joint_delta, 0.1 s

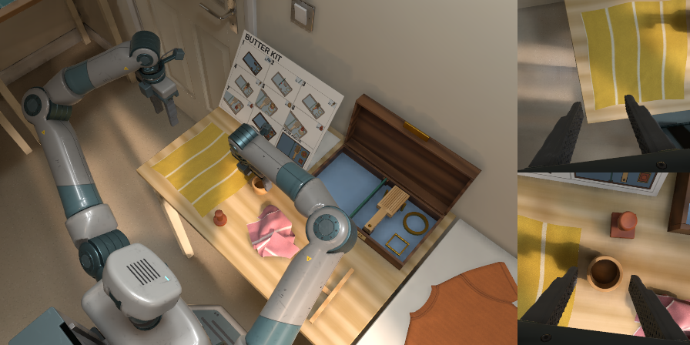R joints 114 -3 -97 86 -75 84 -92, 558 154 63, 17 0 -99, 0 -100 0, 73. L joints 146 63 -111 102 -60 113 -140, 456 438 230, 0 0 -100, 0 -100 0, 60. Torso joints 452. Base. Camera 74 -357 1259, 36 38 -85, 70 -71 -2

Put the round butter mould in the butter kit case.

R500501500501500499502500 B500500500
